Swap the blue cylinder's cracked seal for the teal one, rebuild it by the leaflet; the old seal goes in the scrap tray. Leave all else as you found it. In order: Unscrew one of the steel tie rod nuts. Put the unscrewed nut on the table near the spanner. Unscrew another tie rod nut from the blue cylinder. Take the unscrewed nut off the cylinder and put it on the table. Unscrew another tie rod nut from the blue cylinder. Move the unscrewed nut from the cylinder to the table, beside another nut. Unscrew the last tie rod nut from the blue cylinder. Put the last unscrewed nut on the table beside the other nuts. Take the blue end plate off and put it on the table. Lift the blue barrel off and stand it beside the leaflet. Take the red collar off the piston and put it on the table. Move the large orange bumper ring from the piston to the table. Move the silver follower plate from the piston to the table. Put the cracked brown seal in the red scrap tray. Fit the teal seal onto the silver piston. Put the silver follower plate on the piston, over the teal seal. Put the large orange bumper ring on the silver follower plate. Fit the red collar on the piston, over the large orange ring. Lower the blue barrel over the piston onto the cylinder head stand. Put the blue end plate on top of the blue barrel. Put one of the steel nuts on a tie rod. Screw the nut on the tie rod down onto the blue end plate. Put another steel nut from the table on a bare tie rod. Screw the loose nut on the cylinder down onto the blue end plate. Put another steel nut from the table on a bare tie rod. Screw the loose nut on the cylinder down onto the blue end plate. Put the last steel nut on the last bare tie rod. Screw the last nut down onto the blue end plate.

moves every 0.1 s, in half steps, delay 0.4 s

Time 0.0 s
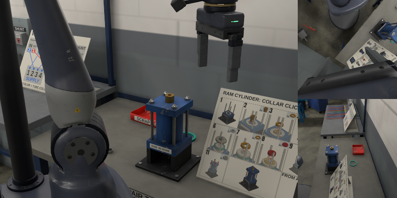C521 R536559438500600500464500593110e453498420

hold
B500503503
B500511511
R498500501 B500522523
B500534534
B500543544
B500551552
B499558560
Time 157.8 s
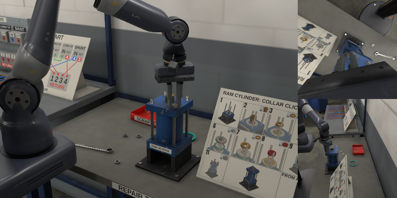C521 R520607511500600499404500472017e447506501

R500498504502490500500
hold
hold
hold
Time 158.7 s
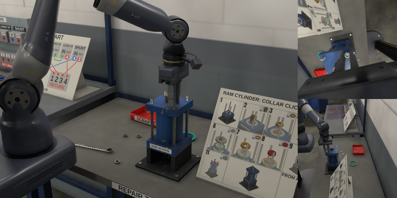C521 R519607511500600500450500413017e447506501

R466484534500528500500
R451490549500530500500
R442498560500532502500
R436508566502532502500
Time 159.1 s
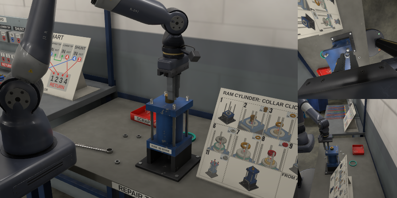C521 R519601513500600500444500417017e443504501

R433516571502534500500
R431522573500536500500
R433528571500538500500
R436536566502538502500
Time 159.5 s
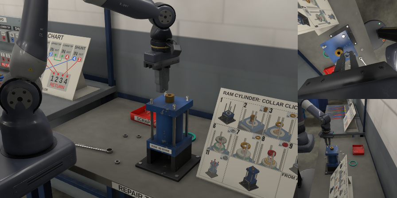C521 R509599523500600499427500432017e436502503

R438544564502536502500
R440552564502536500500
R444556560500536500500
R446564556500536502500
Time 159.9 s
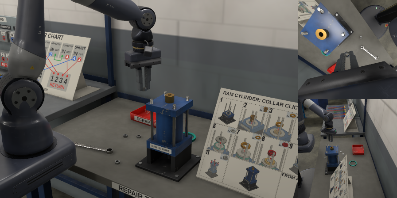C521 R495604539501600499411500454017e430501507

R449570551502536502500
R455576547502538500500
R461582541502538500500
R468588534502536500500
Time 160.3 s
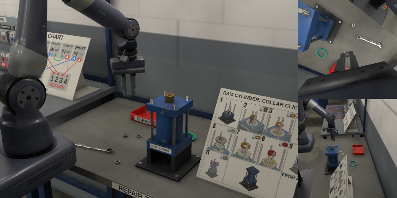C521 R482614553500600499402500480017e430502513

R474592528500536500500
R479594521500536500500
R485590515502534500500
R491584509502532500500
